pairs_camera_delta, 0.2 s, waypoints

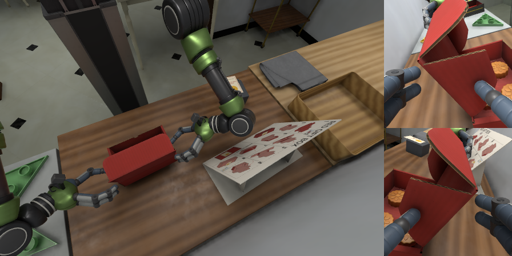R -254 163 533, 85 -18 49, 51 52 -68, 67, tips 0 -43 145, 12 41 147, -12 41 147. L -53 71 590, -81 58 4, -39 -58 72, 65, tips 0 41 145, 12 -41 146, -12 -41 147. Base. Camera 736, 3 -47 -88

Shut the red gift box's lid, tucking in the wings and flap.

R: position x=-7 y=-18 z=+12 rotation rx=-12.1 ry=+3.3 rz=-8.6 grip=-1 thumb thumb_x=+0 thumb_y=+1 thumb_z=+1 index index_x=+0 index_y=-1 index_z=+0 middle middle_x=+0 middle_y=+0 middle_z=+0 | L: position x=-14 y=-15 z=+10 rotation rx=-12.7 ry=+7.9 rz=+1.7 grip=+1 thumb thumb_x=+0 thumb_y=+1 thumb_z=+1 index index_x=+0 index_y=+0 index_z=+0 middle middle_x=+0 middle_y=+0 middle_z=+0 | base forward=+0 left=+0 turn_left=+0.0
